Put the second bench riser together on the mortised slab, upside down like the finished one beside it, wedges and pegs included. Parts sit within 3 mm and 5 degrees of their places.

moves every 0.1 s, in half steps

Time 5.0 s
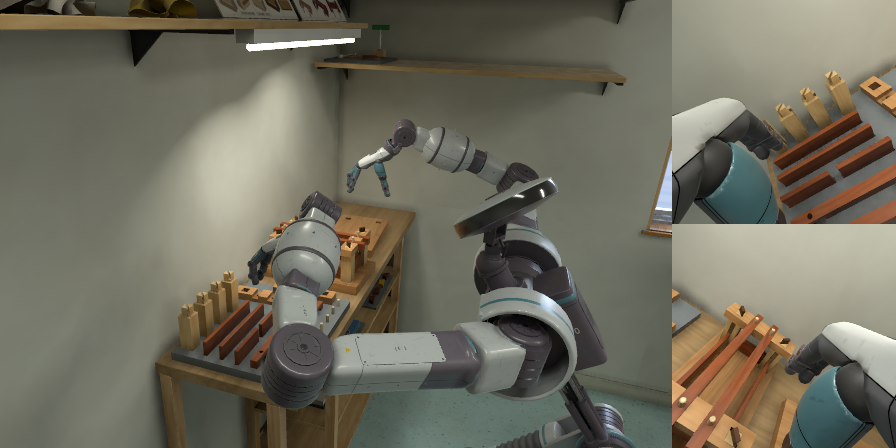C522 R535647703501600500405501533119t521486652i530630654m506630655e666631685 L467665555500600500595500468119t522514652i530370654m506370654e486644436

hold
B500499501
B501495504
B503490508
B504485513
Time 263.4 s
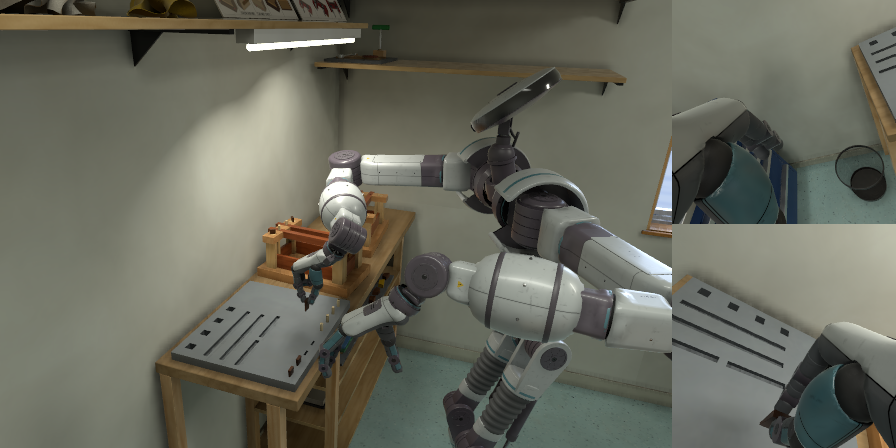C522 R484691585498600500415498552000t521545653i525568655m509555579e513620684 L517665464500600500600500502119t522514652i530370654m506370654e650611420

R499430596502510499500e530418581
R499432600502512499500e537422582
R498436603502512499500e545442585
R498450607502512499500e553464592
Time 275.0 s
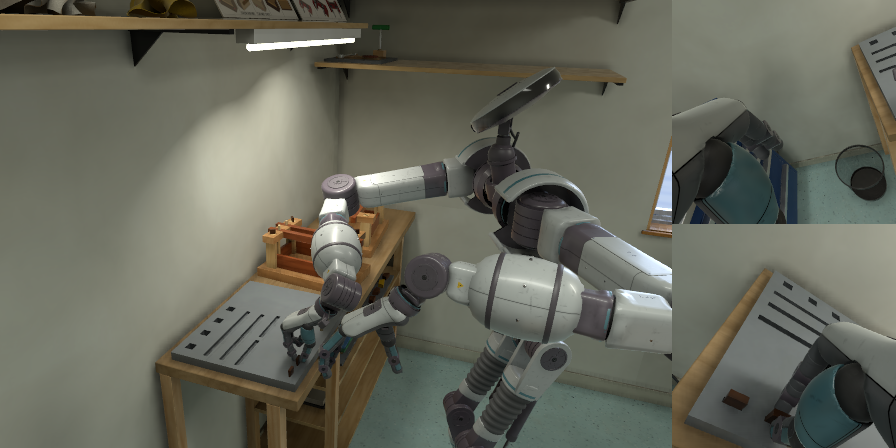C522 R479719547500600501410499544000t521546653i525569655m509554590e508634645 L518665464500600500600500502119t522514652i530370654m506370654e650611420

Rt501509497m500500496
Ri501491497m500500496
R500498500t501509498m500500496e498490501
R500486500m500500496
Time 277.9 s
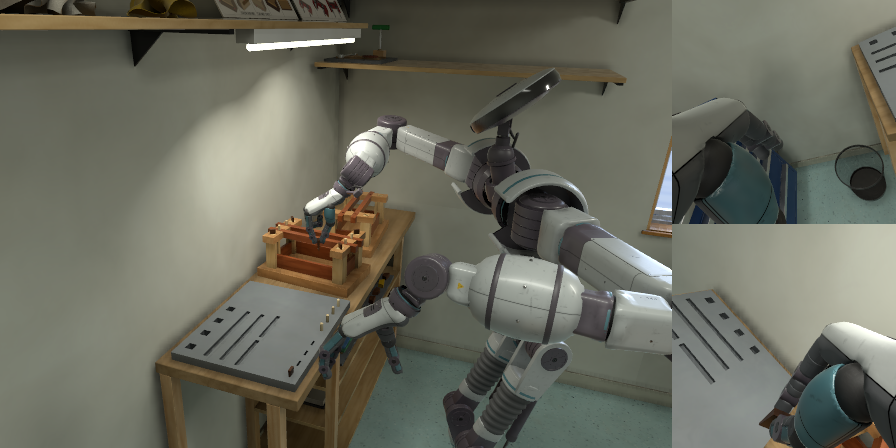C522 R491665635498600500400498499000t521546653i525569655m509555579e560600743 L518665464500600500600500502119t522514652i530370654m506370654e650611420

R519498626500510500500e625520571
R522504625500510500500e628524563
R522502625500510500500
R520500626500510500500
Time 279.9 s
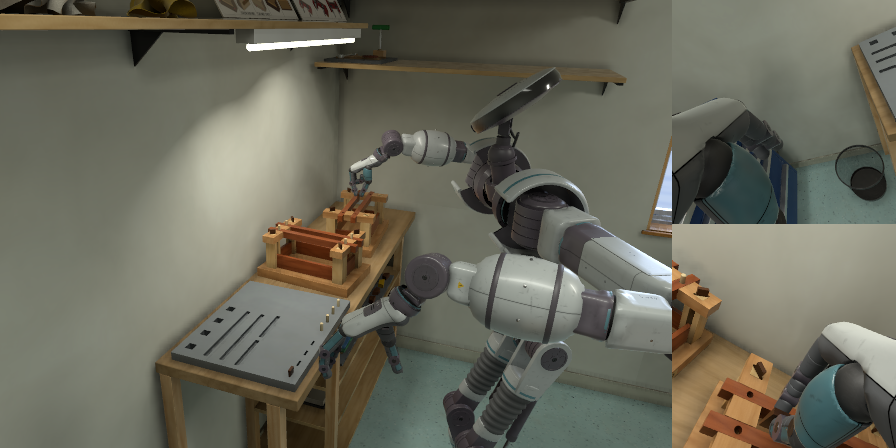C522 R529666756497600500408497540000t522546653i525569655m509555579e671626753 L518665464500600500600500502119t522514652i530370654m506370654e650611420

R553510610503542501500e536510483
R554514607502544499500e531508485
R553514605502544499500e523504489
R553514605502544499500e518504491
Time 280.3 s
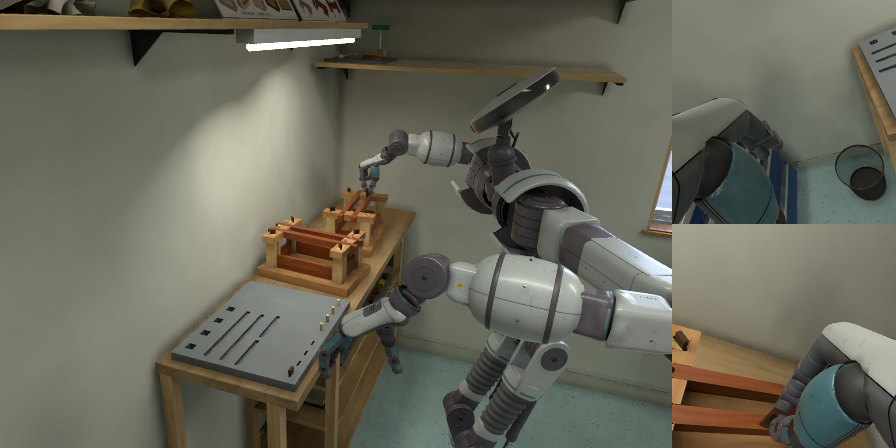C522 R542669781497600501426497567000t522546653i525569655m509555579e677628750 L518665464500600500600500502119t522514652i530370654m506370654e650611420

R554514607503544501500e514502493
R554516607502544499500e507500497
R550514605502542499500e500500500
R545520594502538499500e496500502
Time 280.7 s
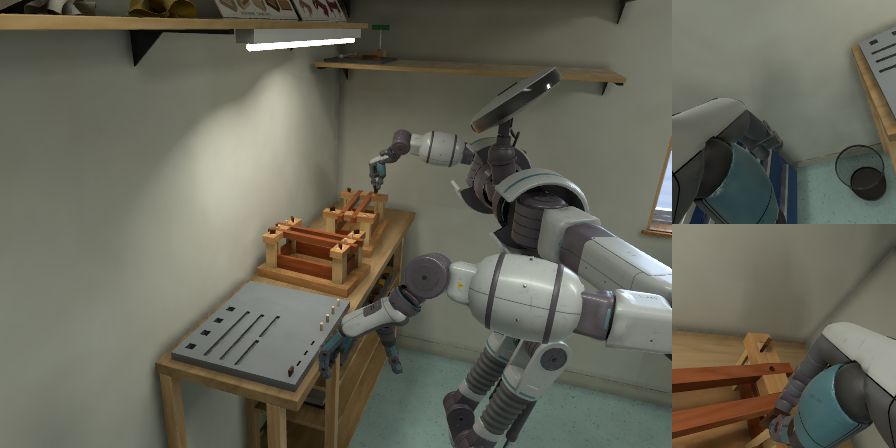C522 R553672803497600502450497586000t522546653i525569655m509555579e679628749 L518665464500600500600500502119t522514652i530370654m506370654e649611420

R537526578502534499500e495502503
R522524545e495502503
R505514515504508500500
R498506501
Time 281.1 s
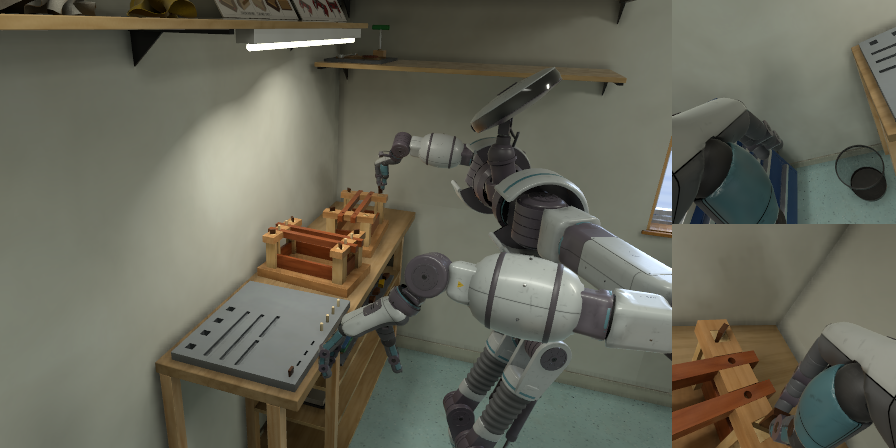C522 R558677814498600503464496593000t522546653i525569655m509555579e679629749 L518665464500600500600500502119t522514652i530370654m506370654e650611420

hold
R497498499500500500500
hold
R498500501
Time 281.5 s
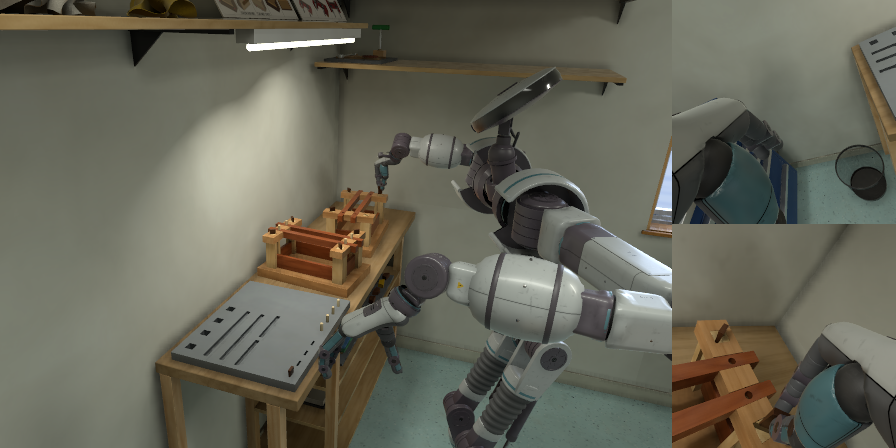C522 R558677814498600504464496593000t522546653i525569655m509555579e678629750 L518665464500600500600500502119t522514652i530370654m506370654e650611420

hold
hold
R500506500499498498500
R500512500499496498500
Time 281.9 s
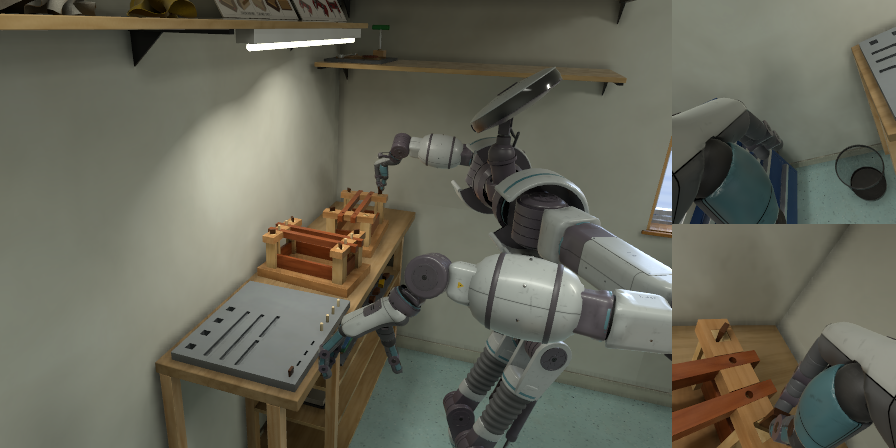C522 R558678814498600504463496593000t522546653i525569655m509555579e678629750 L518665464500600500600500502119t522514652i530370654m506370654e649611420

R500514500
R500512500
hold
hold
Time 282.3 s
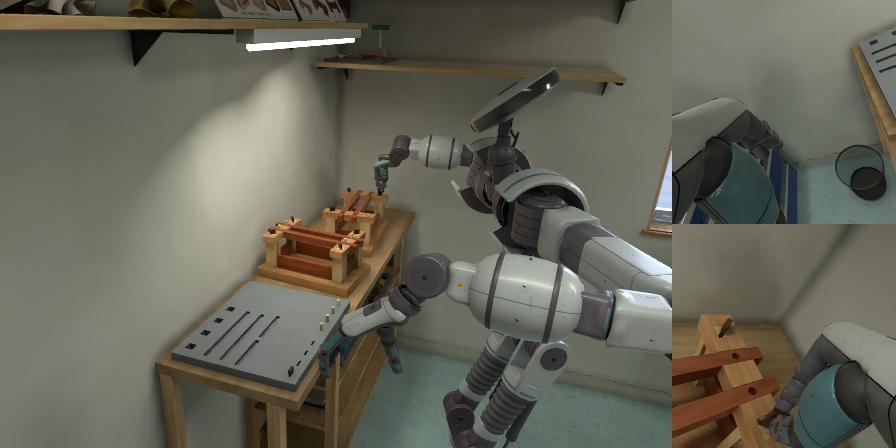C522 R558679814498600503462496593000t522546653i525569655m509555579e678628750 L518665464500600500600500502119t522514652i530370654m506370654e649611420

R500500500
hold
R500502500
R500508500502500499500
R502514499t502506499i501493498
R502518499t500502499i500497499
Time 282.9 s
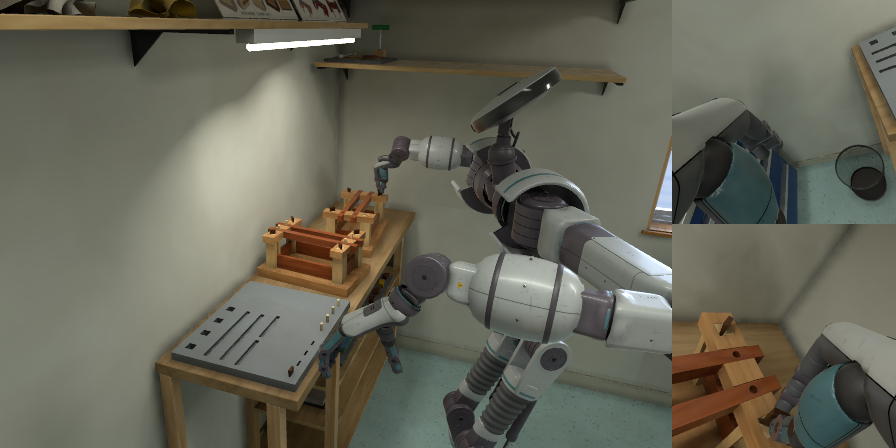C522 R558681814499600504462496593000t522546653i525569655m509555579e678628750 L518665464500600500600500502119t522514652i530370654m506370654e650611420

R501518497501500502500t500499500i500501500
R500512500
R500504500i500501500
Rt501499500i500501500e497510499
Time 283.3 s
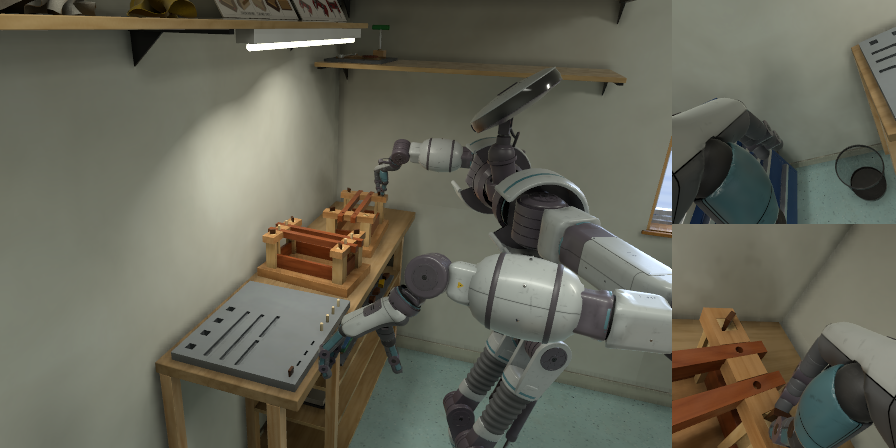C522 R558683814498600505462495593000t521545653i525571655m509555579e679629749 L518665464500600500600500502119t522514652i530370654m506370654e650611420

Rt501497500i500503500
Rt500493500i499507500m500499503
Ri499505500m500500505
Rt499497500m500497507
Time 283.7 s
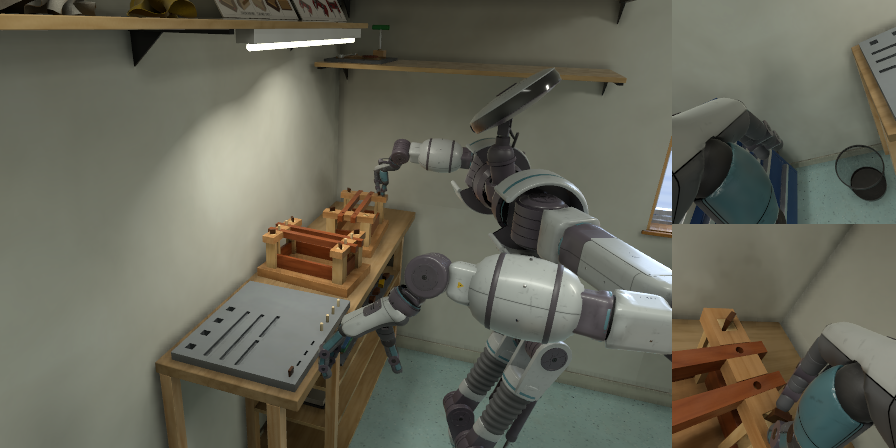C522 R558683814498600505462495593005t522540653i524575655m509555580e679630749 L518665464500600500600500502119t522514652i530370654m506370654e650611420

Rm500499508
R499494498500498500500i500501499m500501505
R493468486500494500500t500499500m500501505
R484444466500488500500
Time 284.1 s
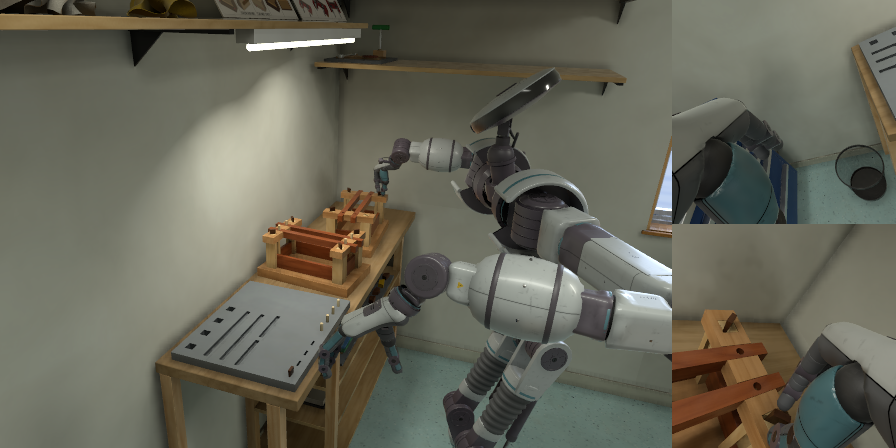C522 R557681813498600505461495592007t521539653i524577654m509554589e679629749 L518665464500600500600500502119t522514652i530370654m506370654e650611420

R465450428500474500500m500500503e502496499
R451474397500462500500m500500502e502498499
R441490382499456498500e501498502
R440492380497454499500e494494505
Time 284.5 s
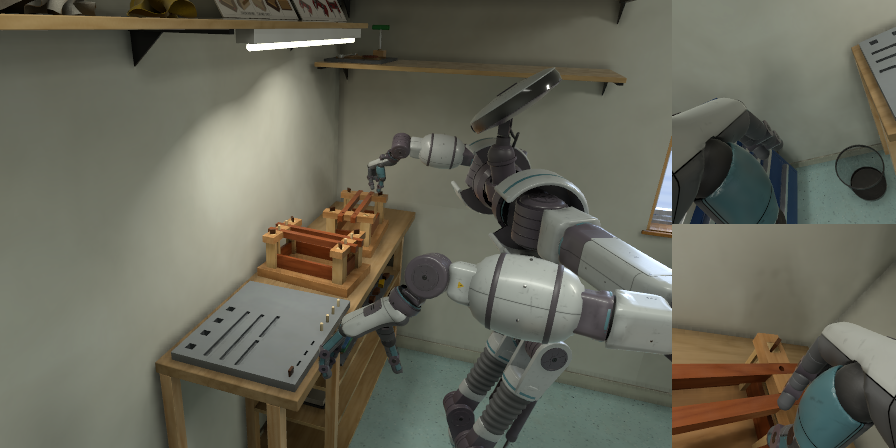C522 R549674794497600505441495580008t521538653i524578654m509554592e679628749 L518665464500600500600500502119t522514652i530370654m506370654e650611420

R440496380497452499500e484498508
R440498380497452499500e478496510
R437494379498454501500e469492515
R439494378498454501500e464488517
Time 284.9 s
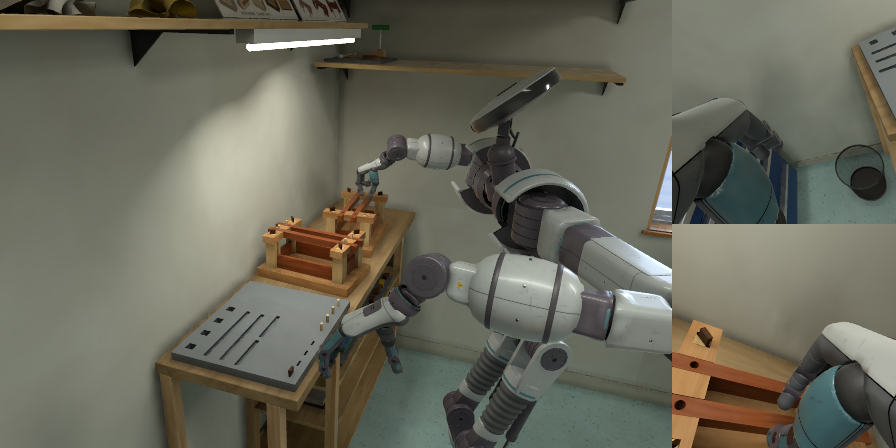C522 R537673770497600503418496557008t521538653i524578654m509554593e675627751 L518665464500600500600500502119t522514652i530370654m506370654e649611420

R439494378497456499500e461488521
R441496377496460500500e449488522
R441498377496468500500e441490524
R440496376498476501500e431484527
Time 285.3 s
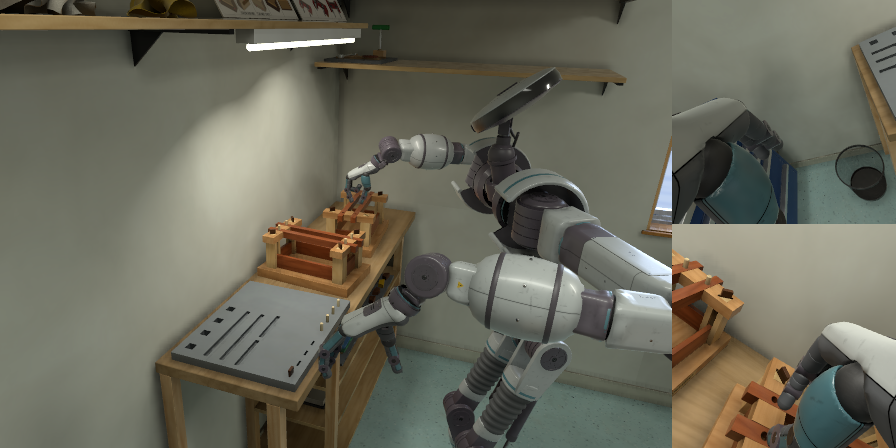C522 R525671745496600501405496532008t521538653i524578654m509554593e665624756 L517665464500600500600500502119t522514652i530370654m506370654e649611420

R444500374497484499500e420482527
R444498374497488499500e411480527
R446502375499490498500e401480525
R446498375500490500500
